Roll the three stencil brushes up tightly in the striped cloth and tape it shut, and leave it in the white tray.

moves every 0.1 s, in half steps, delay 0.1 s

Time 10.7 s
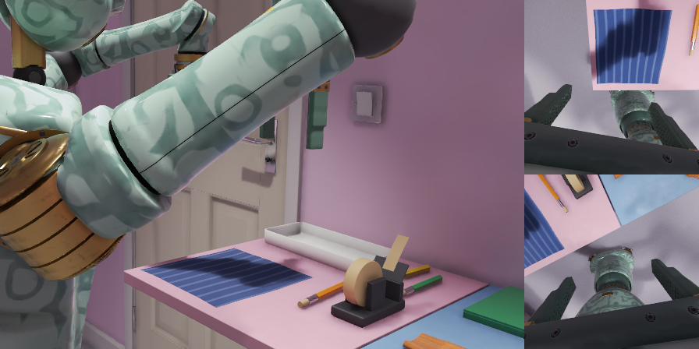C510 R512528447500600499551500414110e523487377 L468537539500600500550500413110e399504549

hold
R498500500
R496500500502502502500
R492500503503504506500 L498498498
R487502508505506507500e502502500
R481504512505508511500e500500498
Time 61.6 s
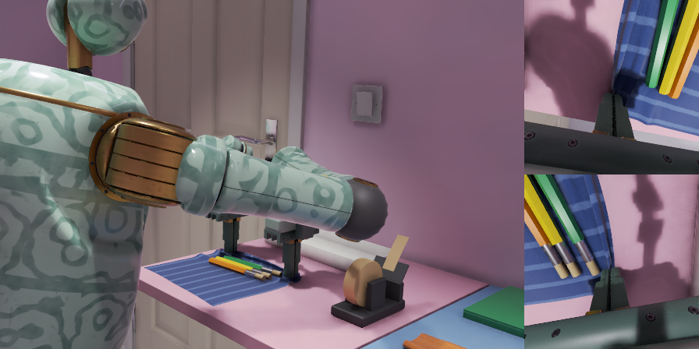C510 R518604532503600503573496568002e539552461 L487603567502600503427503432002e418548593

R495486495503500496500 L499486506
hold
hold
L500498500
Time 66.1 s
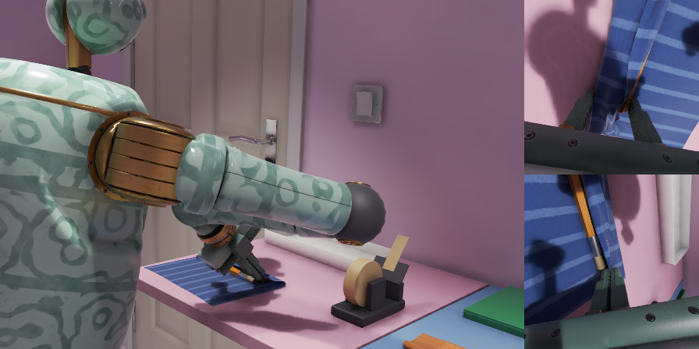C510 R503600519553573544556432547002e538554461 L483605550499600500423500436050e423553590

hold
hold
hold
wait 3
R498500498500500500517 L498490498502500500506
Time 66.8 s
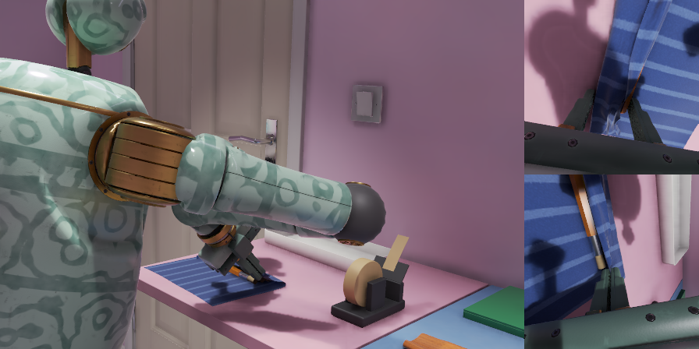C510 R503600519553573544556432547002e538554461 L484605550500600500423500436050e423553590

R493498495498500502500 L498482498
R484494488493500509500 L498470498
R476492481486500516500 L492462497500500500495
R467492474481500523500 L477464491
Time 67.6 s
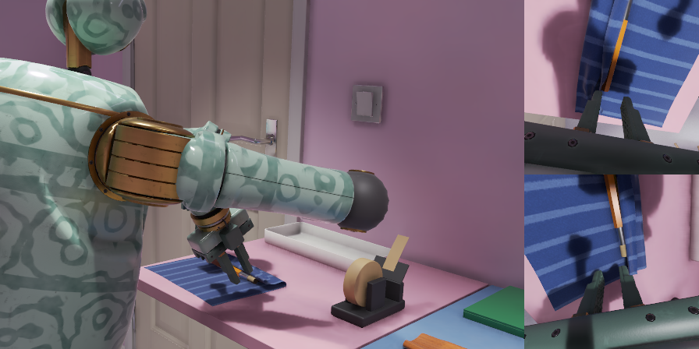C510 R493599511532591526570458558026e539549462 L472595545500600500423500436029e417544595

R466502472477500529500 L421516467e467514510
R466506472477500529500 L432522472498500504500e475516507
R466510472477500529500 L445522476497500506500
R469514474479500525500e499524490 L463518480
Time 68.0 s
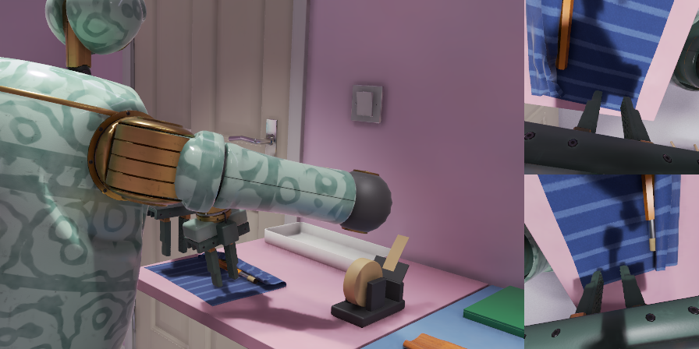C510 R485600505511599509576486563026e540551459 L456599539499600500423499436029e411548596

R473514479484500520503e495526493 L480512486
R484510488491500511500 L491506493
hold
hold
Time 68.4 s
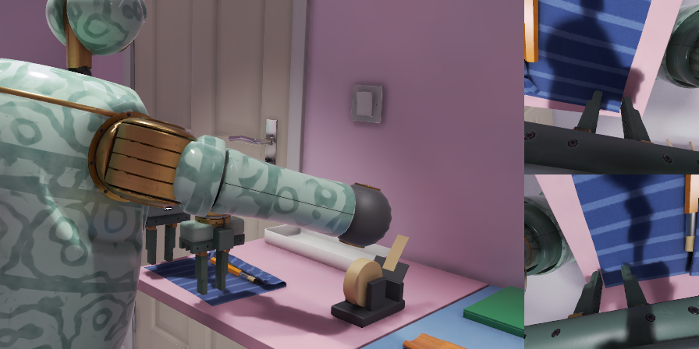C510 R481603501499600499577501564029e540554458 L452602537498600499423498436029e411549596

hold
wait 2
R500504498 L500502500
R502510500 L500510498502500498500
R504514500 L500516498
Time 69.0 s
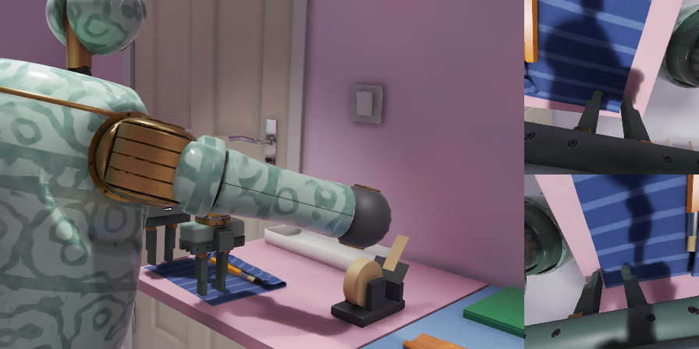C510 R481604501499600499577501564029e539555457 L452603537498600499423498436029e411550596

R502516500 L500516498
R500514498 L500514500500500498500
R498510498 L498510500
R498512498498500500497 L500506500
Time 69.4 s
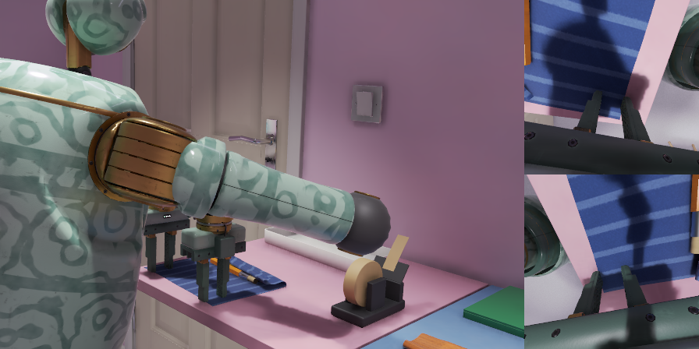C510 R482606501500600500577500564029e539557456 L452605537500600500423500436029e410552596

hold
hold
hold
hold
R500510498498500502494 L500506500500500502490
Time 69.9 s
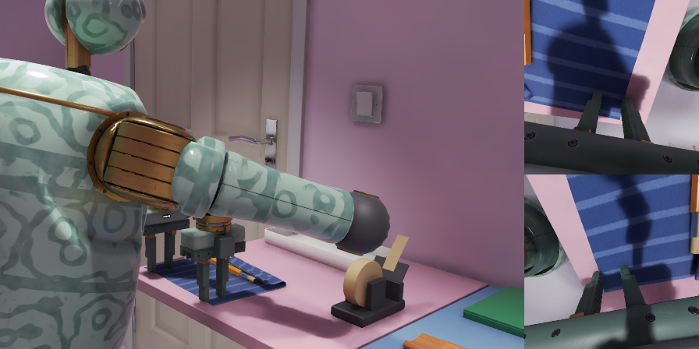C510 R482606501500600500577500564026e539557457 L453605537500600500423500436029e410552596

R500508500 L500506500502500500490
R502506500498500500494 L502504502500500500490
R504506502 L504504503
R504506503500500500495 L505506505500500500491
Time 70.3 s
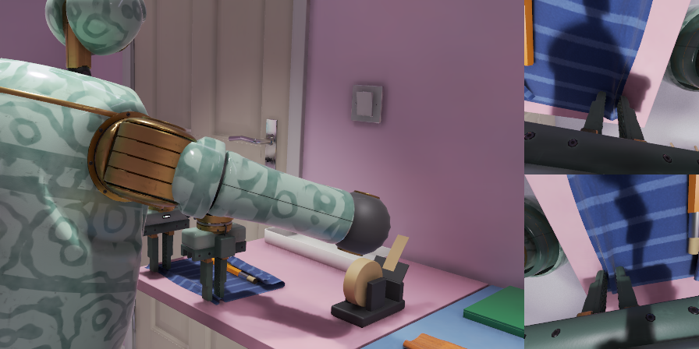C510 R482606501500600499577500564015e539556457 L453605537500600500423500436019e410552596

R506504503 L505506505502500500491
R507506505498500500495 L507504507500500500491
R509506507498500500495 L509504507500500500495
R509506505 L509504507
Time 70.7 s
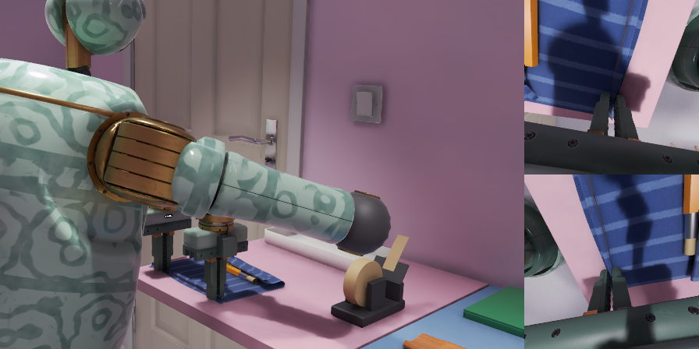C510 R483606502500600499577501564005e539556456 L454605538500600500423500436009e410552596

hold
R502506502
hold
hold
hold
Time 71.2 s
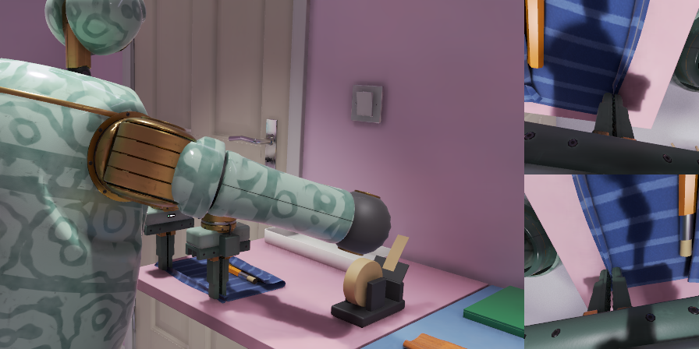C510 R484606503500600499577501564005e539556456 L455605539500600500423501436002e410552596

hold
R502502500 L500502502500500502497
R502498500502502500500 L500500502
R502494502 L502494502
R502490502500500502500 L502490502498500502500
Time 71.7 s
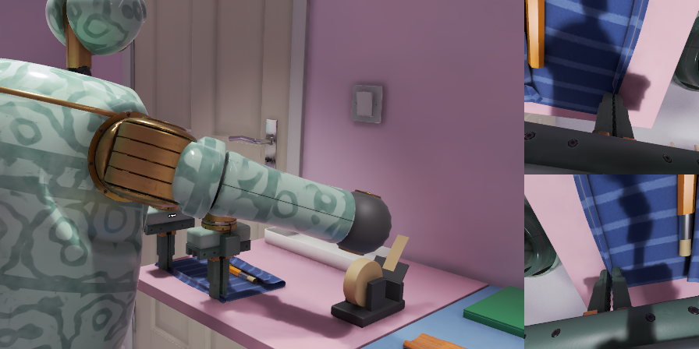C510 R484606503500600500578500563005e540556456 L455605539499600500423500436002e411551596

R500492502 L502492500
hold
hold
hold
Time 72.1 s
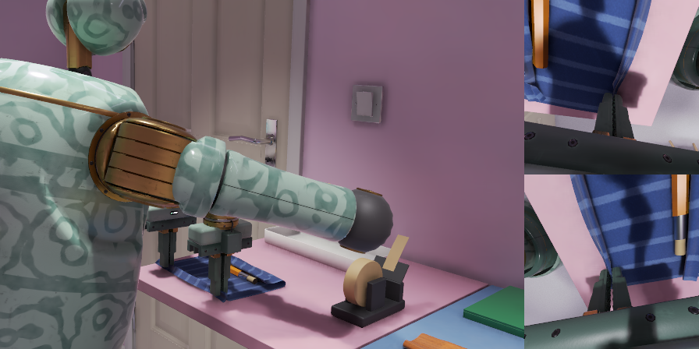C510 R484605503499600500577501563005e540555456 L456604539499600500423499436002e411551596

R509486505498500502500 L505490505498500500500
R518470512495500505500 L514478512496500502500
R527460523493500507500 L523466519495500505500
R536458530493500509500 L529460525495500507500
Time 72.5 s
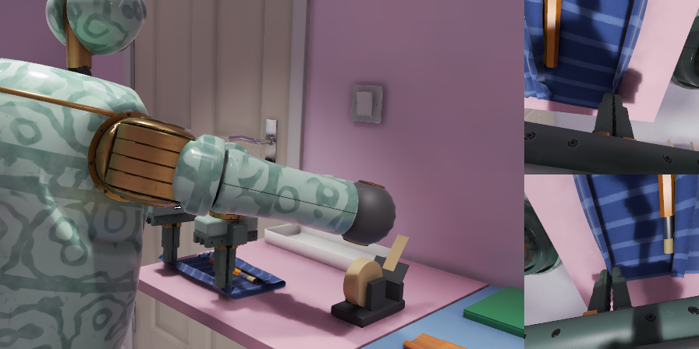C510 R488599506496600496577506563005e541550456 L458600542497600497423495437002e411547597

R543462535493500511500 L536462528495500507500
R545472537491500511500e501486506 L540468531493500509500
R549486540491500511500e495498513 L541480535491500509500
R551498540491500511500e494504515 L543490535491500509500
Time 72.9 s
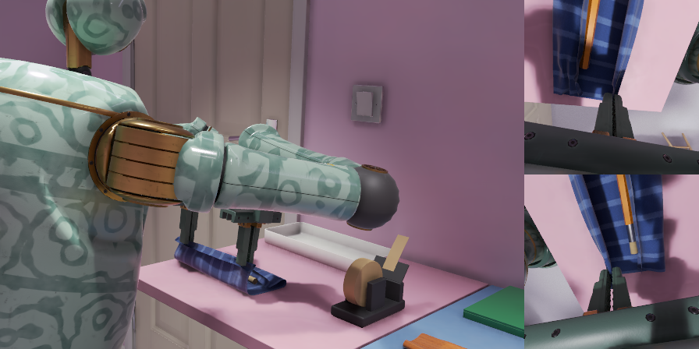C510 R498593515487599489576517563005e541547458 L467593549490599491423486437002e414542596

R549508540489500511500 L543500537491500511500
R549518540491500511500 L545506537491500511500
R549526538491500509500 L543514537493500511500
R545528537493500509500 L541520535493500509500
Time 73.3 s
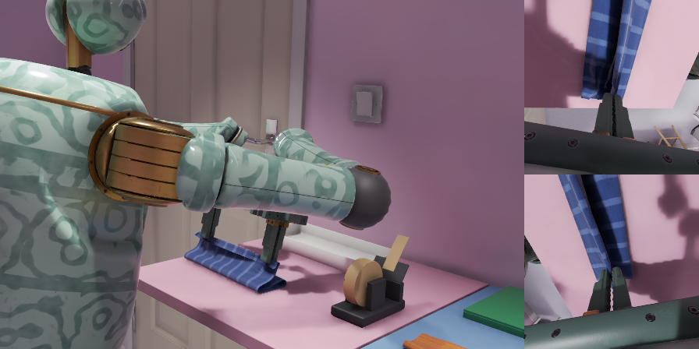C510 R509597524478596481574529561005e539549463 L477594557481597484425475438002e420542593

R536526530495500507500 L540524533493500509500
R527520521497500504500 L538526532495500509500e535522476
R515512510 L531522524497500506500
L520518518498500504500
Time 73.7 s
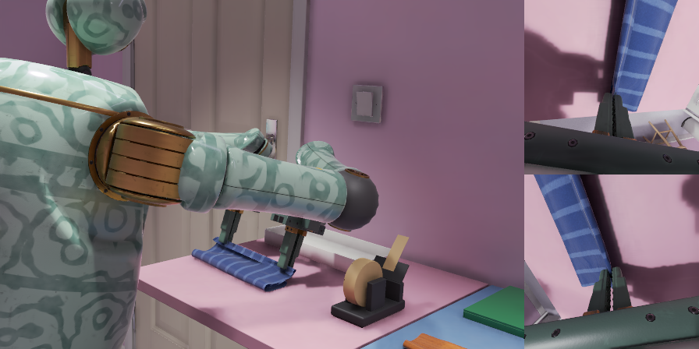C510 R516601529473594478572535560005e536551468 L486599564474594479427467440002e428546588

L509508509
L502502502500500500500
L500500500
hold
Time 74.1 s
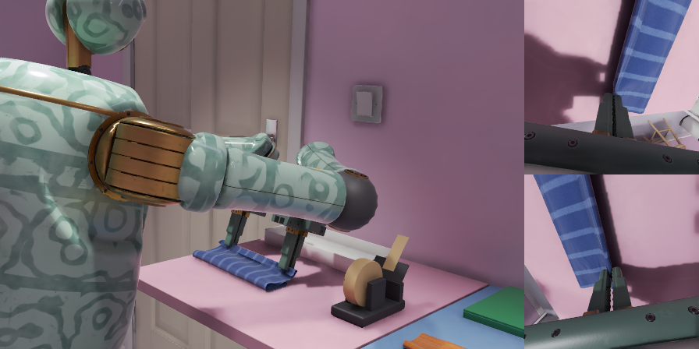C510 R516601529474594479572534560005e536551468 L487600565474594478427466440002e429547587

hold
hold
hold
hold
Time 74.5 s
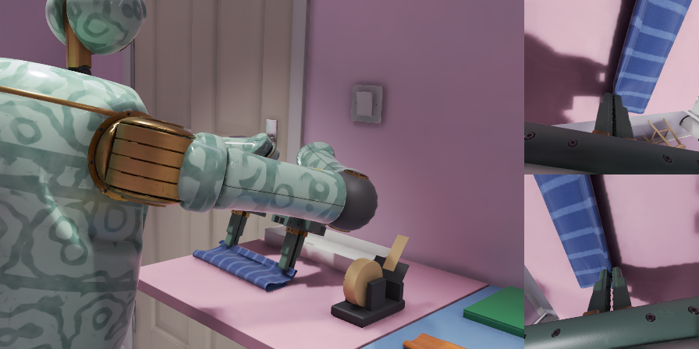C510 R516601529474594479573534560005e536551468 L487600565474594479427466440002e429547587

R500498500500500500514 L498498500500500500517
hold
R500498500 L500498500
L502500500
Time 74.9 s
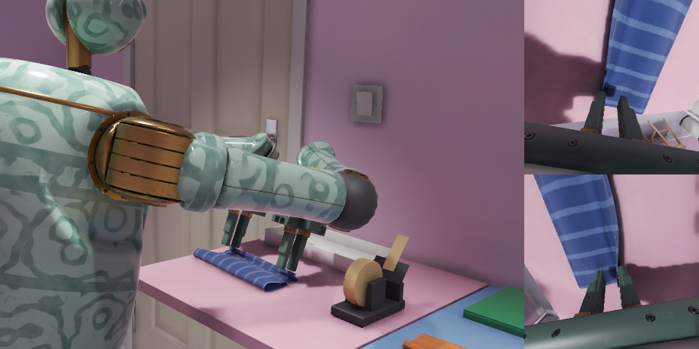C510 R516601529474594479573534560019e536551468 L487600565474594478427466440019e429547587

R500500500
R502498502 L500498500
R502494504498500500500 L502494502
R503486510502500498500 L510486503499498494500
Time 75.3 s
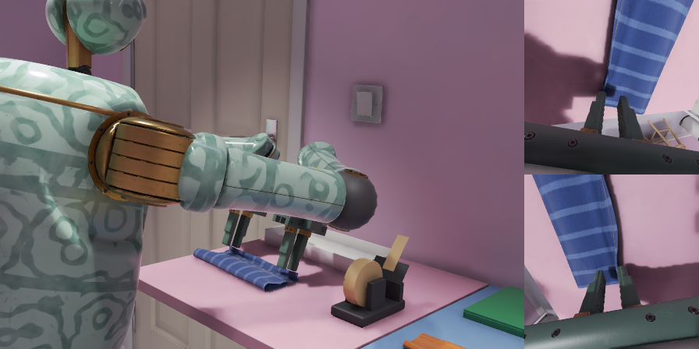C510 R516601529473594478572535560019e536550469 L487600565474594478427466440019e430546587

R504478516505500491494 L518478502500498486495
R490474515510500487500 L513474488499496478500
R468476506514500484495 L500476468499494472495
R454484500516500480500 L490486455498494466500
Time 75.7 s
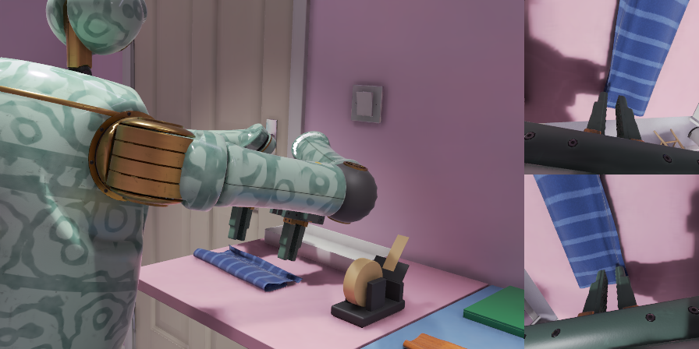C510 R514596532482597485575524562007e536547469 L490595563489597477425477438008e425547590

R449498498516500480500e501510494 L486498451498496464500
R454512502516500480500e496520498 L488512453496498464500
R460524503516500480500 L495524458496498466500
R472528503510500487500 L499526472497500474500
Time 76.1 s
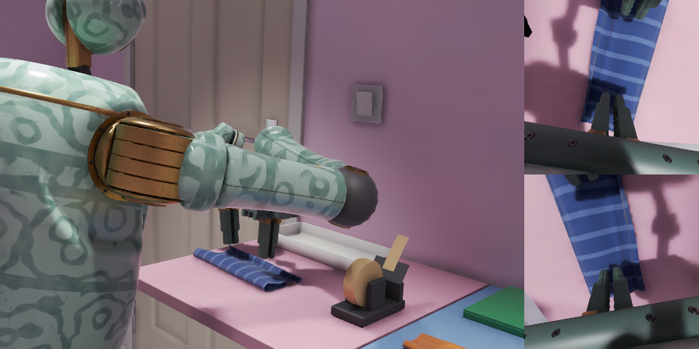C510 R504598533498600497577503563007e536551468 L488597553516596475423497436008e412557593

R488528499 L498524486
R491522495 L493518493500500498500
R486510488 L487508490
R475500479 L473502479
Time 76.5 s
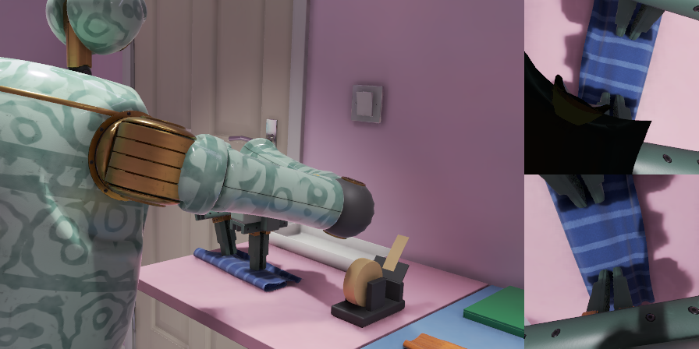C510 R501602532500600499577501563007e535554468 L487601550522594475423501437008e409561593

R464500470 L462502468
R457500465500500500500 L455504463
R455500463 L455504463
R462500468e502504498 L462504468
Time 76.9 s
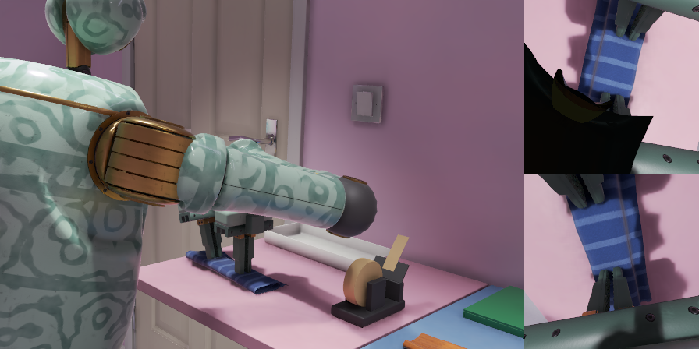C510 R492602524500600500577500563007e536553467 L478601543522594475423501436008e405561594

R473500477 L471504477
R484500488 L482504488
hold
L498504498
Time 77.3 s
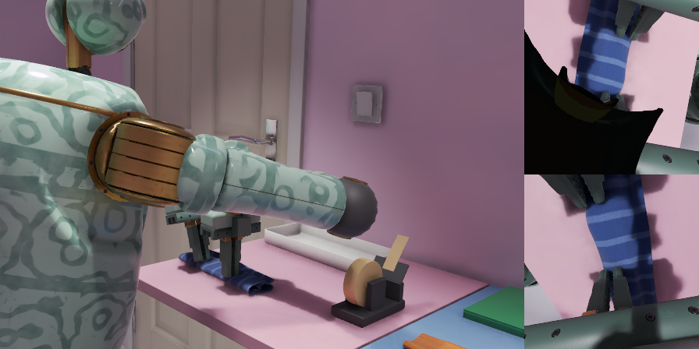C510 R488602521500600500577500563007e536553467 L474601540522594475423501436008e403562594

hold
hold
R500492500 L498494500
R502484502 L500484502
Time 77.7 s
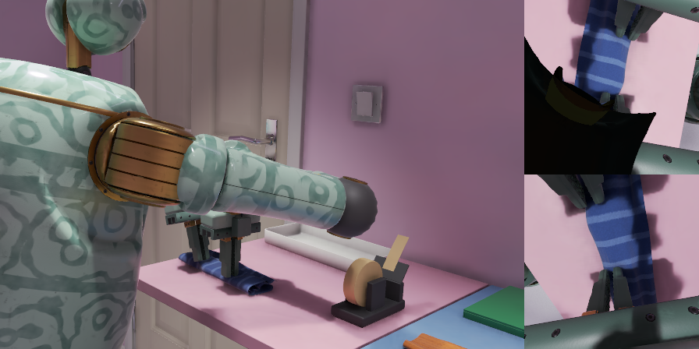C510 R488602521500600499577501563007e536553467 L474600540521594475423501437008e403561595

R511484511 L513484510
R523490519 L524490519
R527500521 L527500523
R524508519 L523508519e509510493
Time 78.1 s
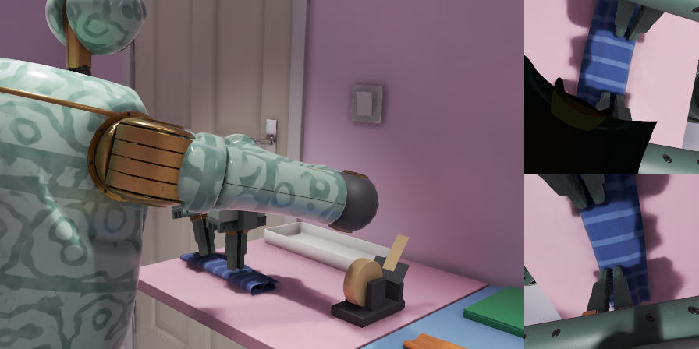C510 R492600525500600499577501563007e536551467 L478598543521594475423500437008e406559595

R513512510 L513512510
R502514502 L502514502
R493510495 L493510495
R486502488 L486502488
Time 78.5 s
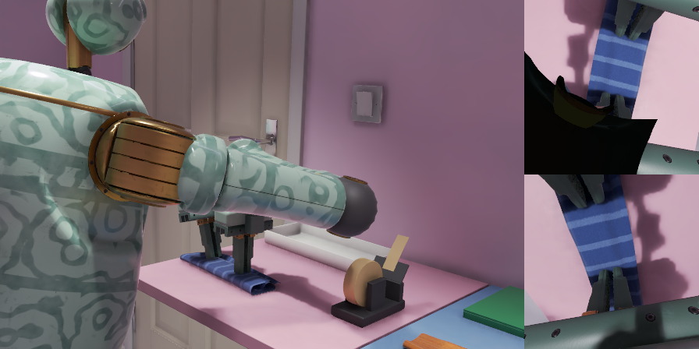C510 R494602526500600499577501563007e536553467 L479601544521594475423500437008e406562594

R475502479 L476502481
R467502474 L467502474
R462502470e498506500 L462502468
R464502470 L464504470
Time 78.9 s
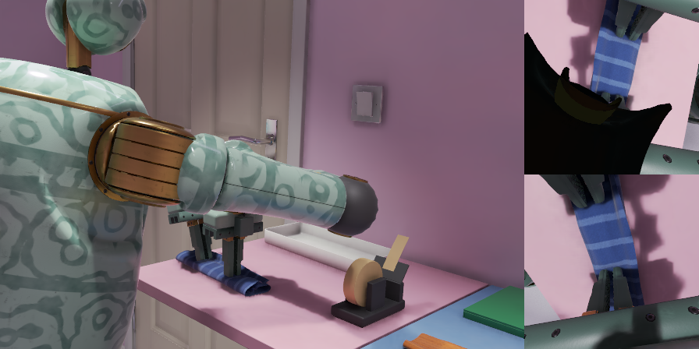C510 R487602521500600500577500563007e536553467 L473601539521594475423501437008e403562594

R473502477 L471504477
R482502484 L480504484
R489502491
L496502498
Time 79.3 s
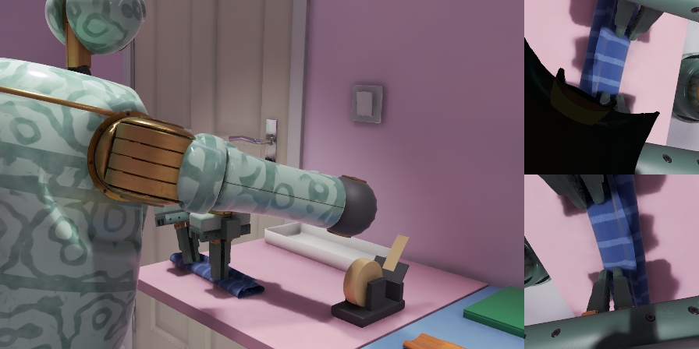C510 R483602517500600500577500563007e536553467 L469601535522594475423501436008e402562595

hold
hold
R500492500 L498494500
R502482502 L500486500
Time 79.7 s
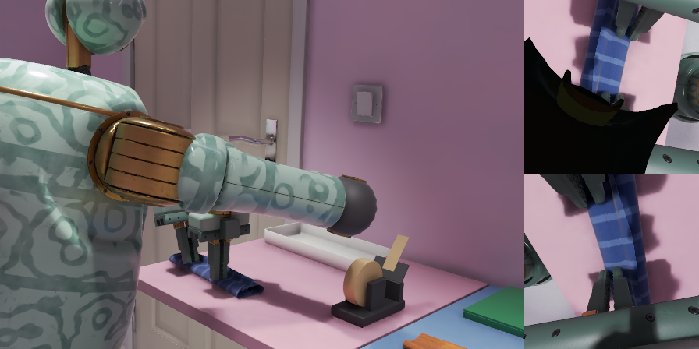C510 R483602517500600500577500563007e536552468 L469600536521594475423501436008e402562595

R509484509 L509484507
R518490514 L518490514
R520500516 L520500516
R518508514 L518508514
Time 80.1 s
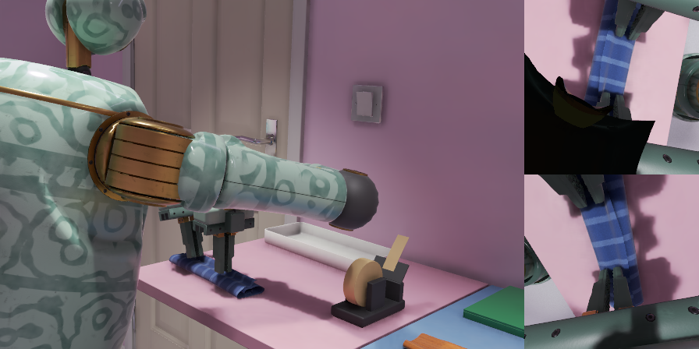C510 R486600520500600499577501563007e537550468 L472598538521594475423500437008e403560595

R509512507 L509512509
R502514502 L500514502
R496510497 L496510497
R493504493 L493502495
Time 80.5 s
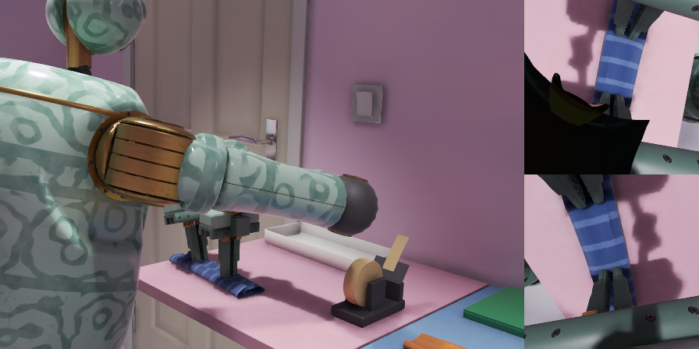C510 R487602521500600499577501563007e536552467 L473601539521594475423500437008e403561594

R489502491 L489504491
R484502488e498508500 L486504488
R487502490 L487504490
R491502493 L491504493
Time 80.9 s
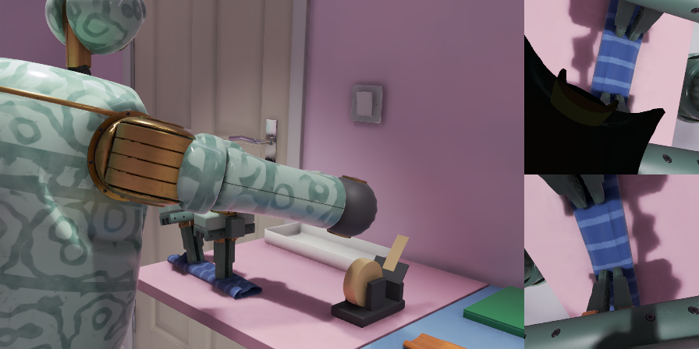C510 R485602519500600500577500563007e536553467 L471601537521594475423501436008e402562595

L493504495
hold
R498502498
hold
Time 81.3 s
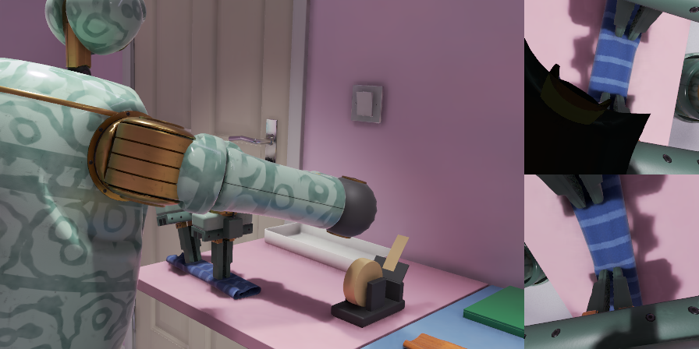C510 R484602518500600500577500563007e536553467 L470601536521594475423501437008e402562595

hold
L500504500
R498498500 L500502500498500500500
R500494500 L500502500496500497500
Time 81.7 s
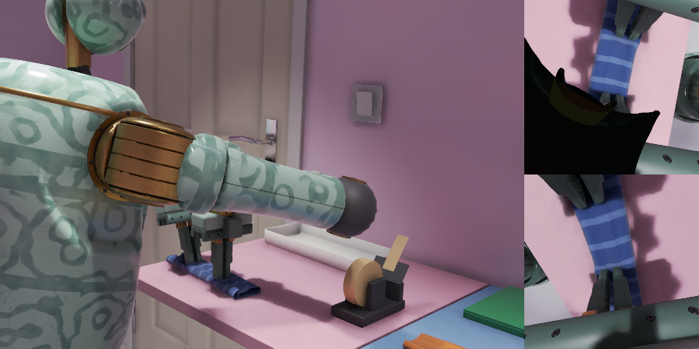C510 R484602518500600500577500563007e536553467 L470601536521594474423500437008e402562595

R504488502498500502500 L498502498493500495500e481518496
R513480505497498504504 L498502498491500493500
R529474511497498504500 L500502500491500493500
R544470517497498504505 L500502500491500493500
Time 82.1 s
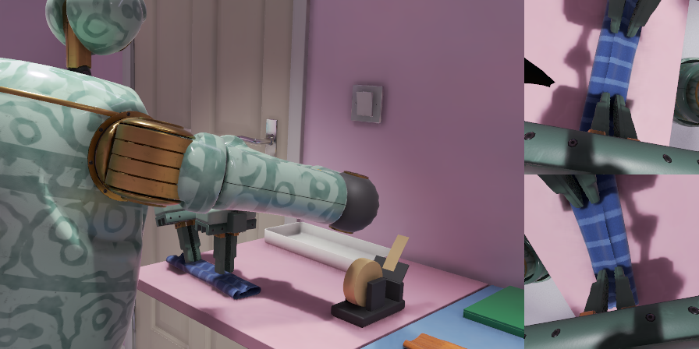C510 R488598519497600497577504564011e537550466 L470600537526591469423500437008e397565594

R559470519497498504500 L500502498493500495500
R573470519496498502505 L498502498495500495500
R587470520496498502500e510486481
R595470517497498504504e510490481
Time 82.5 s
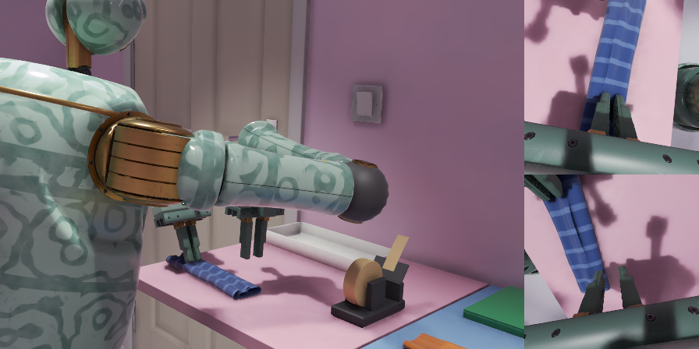C510 R504592524494600494575508565021e540546463 L470600537529589465423501437008e394566594

R598470510497498504500
R599470504497498504505
R598470496
R597470486496498502504
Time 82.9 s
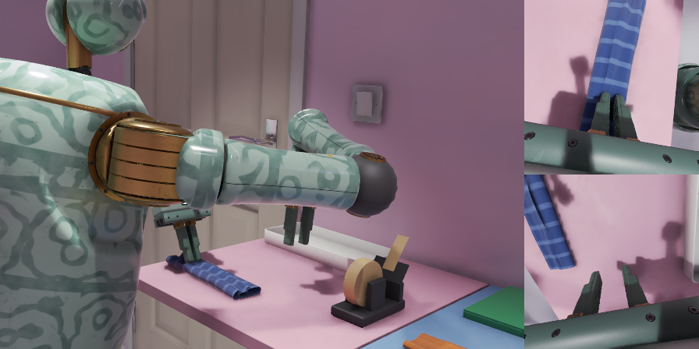C510 R526585525490599491574513566030e542542459 L470600537530589465423501437008e394566594

R596470478496498502500
R596470474496498502504
R593470467496498502500
R590470459496498502500
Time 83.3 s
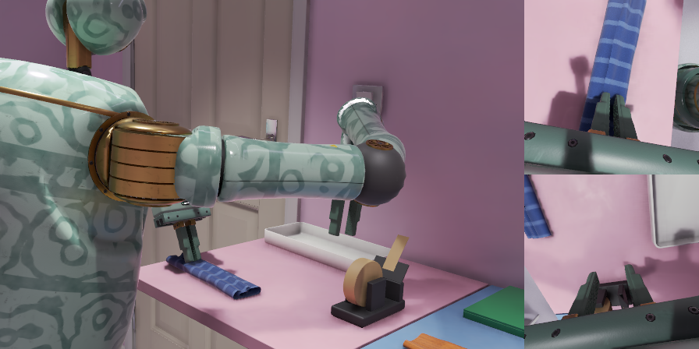C510 R547579519487598488572517567038e543536455 L470600537530589465423501437008e394566594

R581470456497498504500
R571470457497500504500
R556474463496498502500e501468492
R543478471496498502500e500466496
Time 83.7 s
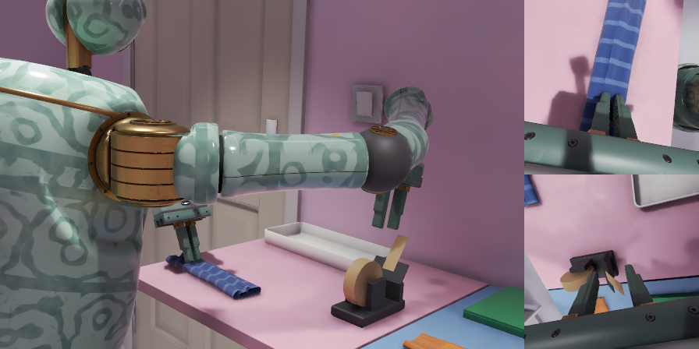C510 R563573510484598485571522567038e544530452 L470600537529589465423501437008e394566594

R528482479496498502500
R516490486
R507494493498500500500
hold
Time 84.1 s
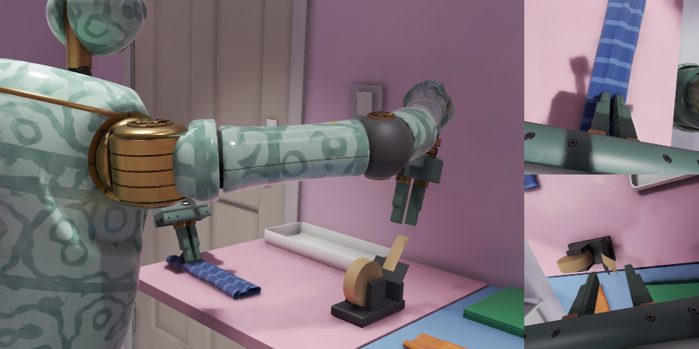C510 R568570507482597483570525567038e544527452 L470600537529589465423501437008e394566594

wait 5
R500500500
hold
hold
R498510498
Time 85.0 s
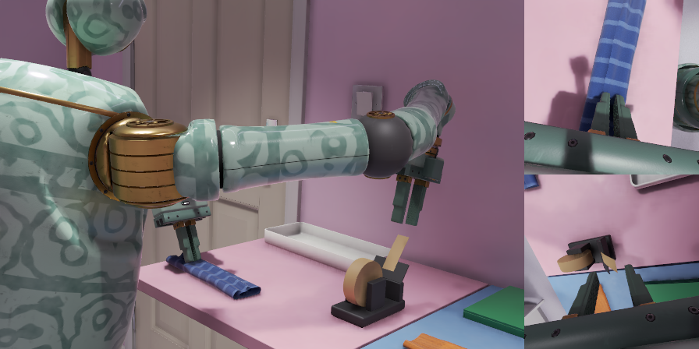C510 R568570507482597483570525567038e544527453 L470600537529589465423501437008e394566594

R495522495
R493528493
R493528493
R493528493
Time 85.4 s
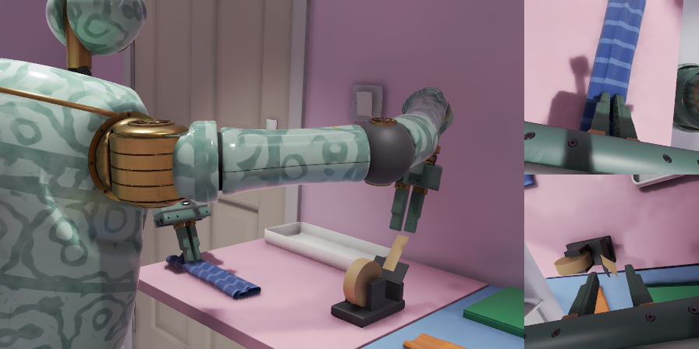C510 R567575506482597483570525567038e545531450 L470600536529589465423501437008e394566594

R493526493
R495522493
R495518495500500500474
R495512495
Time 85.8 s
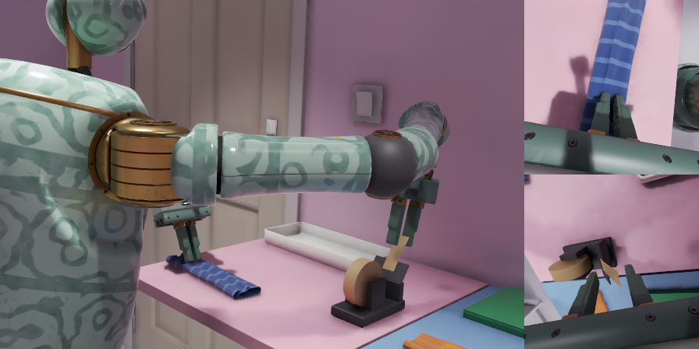C510 R565581504482597483570525567035e545534448 L470600537529589465423501437008e394566594

R496502497500500500480
hold
R498498498
hold
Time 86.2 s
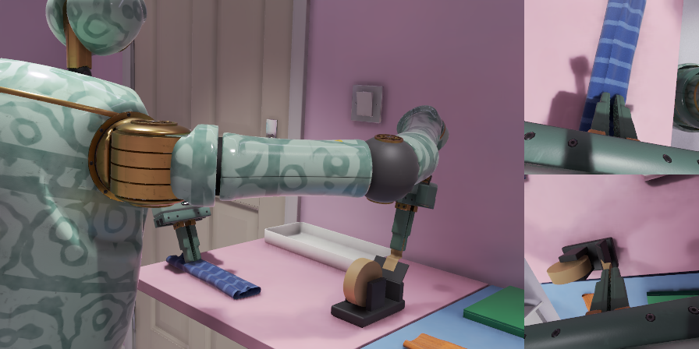C510 R565582504482597483570525567002e545535447 L470600537529589465423501437008e394566594

hold
hold
R493492493
R486482488
R482476484
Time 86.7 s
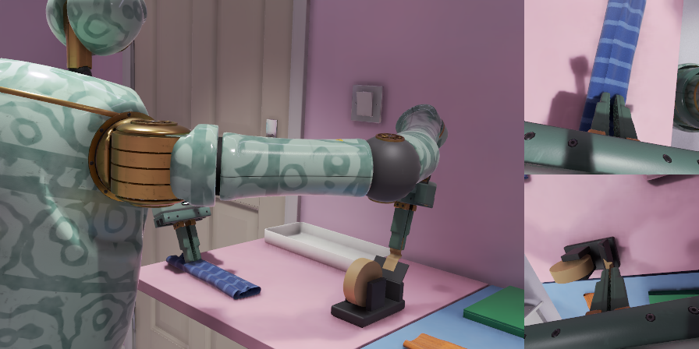C510 R563580502483597483570524567002e546533445 L470600537529589465423501437008e394566594

R482474484
R484468484502500500500
R484462486504500498500
R491460491511500489500
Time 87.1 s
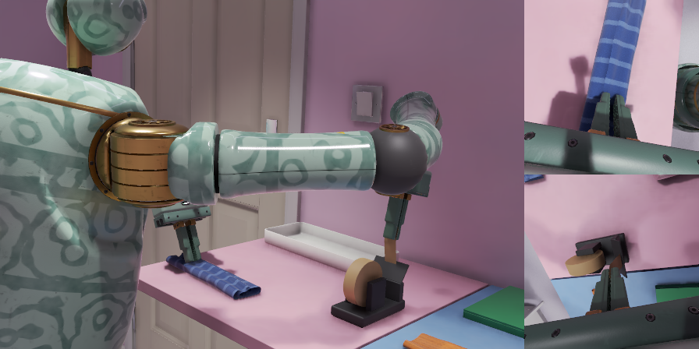C510 R560573499484597484570522568002e546529439 L470600537529589465423501437008e394566594

R498458498520500479500
R502460502521500477500
R502468504516500484500
R497476504
